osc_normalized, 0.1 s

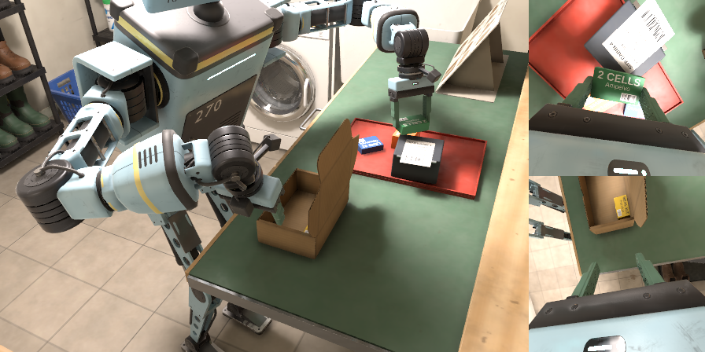R 451 -262 1036, -10 41 -91, 97 22 0, 65. L 473 353 951, 20 -16 -97, -60 -80 1, 79. Base. Camera 942 -813 1662, -53 61 -59, 78 63 -5

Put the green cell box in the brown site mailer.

[0.000, 0.000, 0.000, 0.000, 0.000, 0.000, -0.18, -0.088, -0.109, -0.003, 0.010, -0.007, 0.092, -0.24, 0.000, 0.000, 0.000]
